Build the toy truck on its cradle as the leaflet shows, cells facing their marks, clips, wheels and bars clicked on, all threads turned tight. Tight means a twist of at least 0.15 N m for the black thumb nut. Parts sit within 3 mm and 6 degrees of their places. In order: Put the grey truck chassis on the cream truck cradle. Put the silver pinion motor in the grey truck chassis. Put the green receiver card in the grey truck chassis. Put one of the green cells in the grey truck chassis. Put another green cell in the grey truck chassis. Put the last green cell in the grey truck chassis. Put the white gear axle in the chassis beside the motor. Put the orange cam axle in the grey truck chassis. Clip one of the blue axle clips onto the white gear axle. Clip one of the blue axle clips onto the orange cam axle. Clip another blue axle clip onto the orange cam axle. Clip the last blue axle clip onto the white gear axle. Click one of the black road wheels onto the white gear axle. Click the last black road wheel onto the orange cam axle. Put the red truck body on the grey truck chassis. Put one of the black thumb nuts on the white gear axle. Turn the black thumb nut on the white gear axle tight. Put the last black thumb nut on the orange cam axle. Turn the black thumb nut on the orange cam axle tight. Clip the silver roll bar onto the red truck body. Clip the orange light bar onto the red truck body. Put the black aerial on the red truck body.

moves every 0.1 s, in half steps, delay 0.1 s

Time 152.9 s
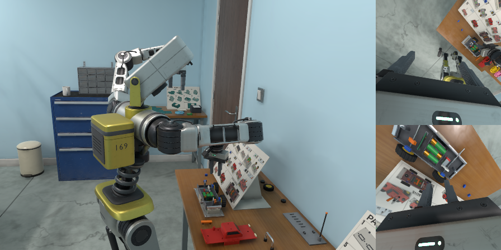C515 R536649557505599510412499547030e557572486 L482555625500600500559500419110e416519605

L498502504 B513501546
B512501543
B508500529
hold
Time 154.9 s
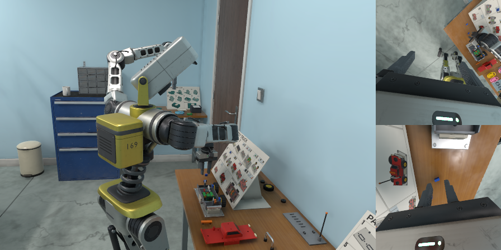C515 R527669595499600501410499456030e543587528 L469555633500600500569500428110e406519603

R499520506500484498500
hold
R500502500
hold
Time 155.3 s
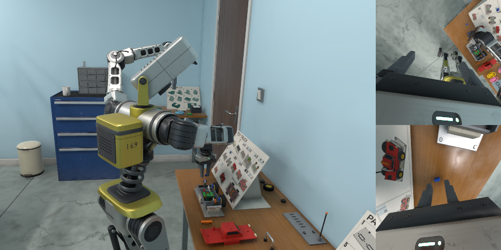C515 R527672596500600500415500447030e539590531 L469555633500600500569500428110e406519603

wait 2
R502508500500496500500
R504518501500492500500
R504526501500492500500
R502528500500494500500
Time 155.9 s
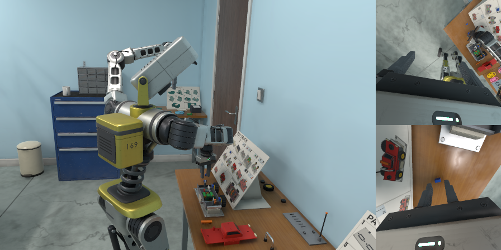C515 R528674596500600500417500444030e538592531 L469555633500600500569500428110e406519603

R500526500
R502518500
R500510500
hold
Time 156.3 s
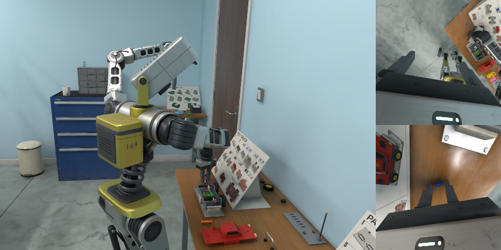C515 R528679597500600500419500442030e536595531 L469555633500600500569500428110e406519603

R500500500
R500500500500500500470
hold
hold
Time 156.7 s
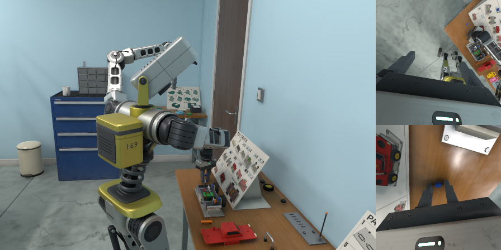C515 R528680597500600500419500442015e536595531 L469555633500600500569500428110e406519603

hold
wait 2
R500484500500498500500
R500468500500496500500
R502450498500490500500
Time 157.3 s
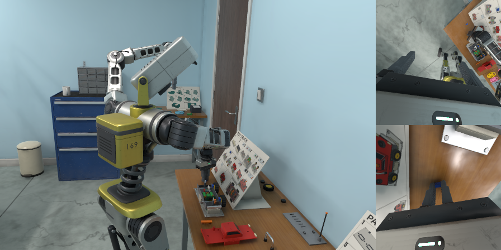C515 R528679597500600500419500441015e536594531 L469555633500600500569500428110e406519603

R499440496500482500500
R491442480500474500500
R482452461498468500500
R472466435498462500500
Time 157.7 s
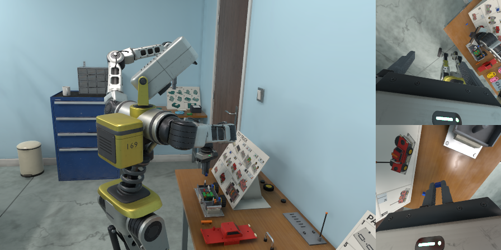C515 R527667595501600501427501431015e543586529 L469555633500600500569500428110e406519603

R463480415500456502500
R461490404500454502500
R461496402498454500500
R468500399498456500500e531476460
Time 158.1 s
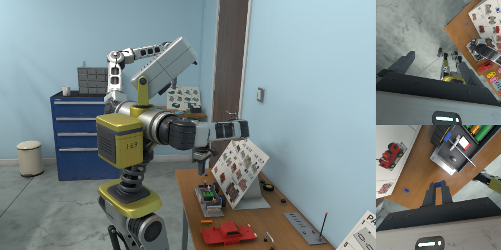C515 R520661577500600501453501412015e554580519 L469555633500600500569500428110e406519604

R478500397498458502500e532480453
R491500395498460502500e533484445
R503500395498464500500
R517500397498468500500
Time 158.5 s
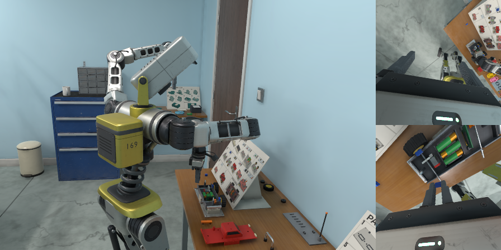C515 R515661558500600501480501402015e561575508 L469555633500600500569500428110e406519603

R526502401498472500500
R528508413500476500500
R524512431500478500500
R515514456498482500500
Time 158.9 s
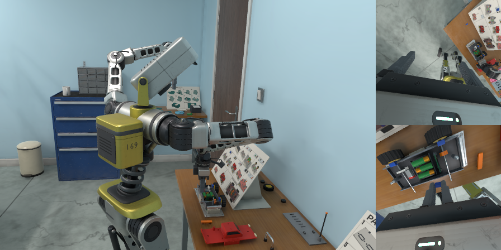C515 R520661533500600501506501400015e568573491 L469555633500600500569500428110e406519603

R508516479498488500500
hold
hold
hold
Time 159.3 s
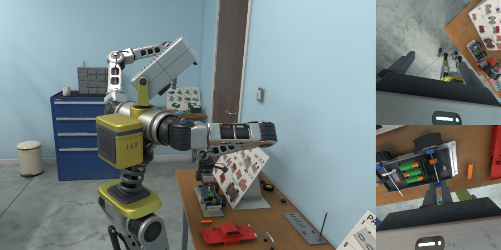C515 R522664527500600500516500401015e569573485 L469555633500600500569500428110e406519603

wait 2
R500502500
R500504500
R500508500
R500510498
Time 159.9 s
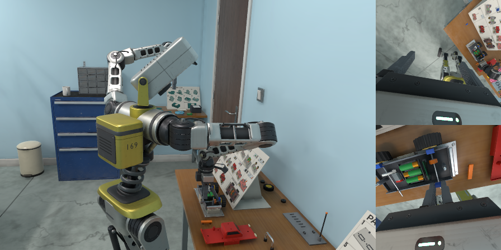C515 R522665527500600500516500401015e569574486 L469555633500600500569500428110e406519603

R500510498e501514492
R502508498e500522488
R502508498e499518492
R500508500
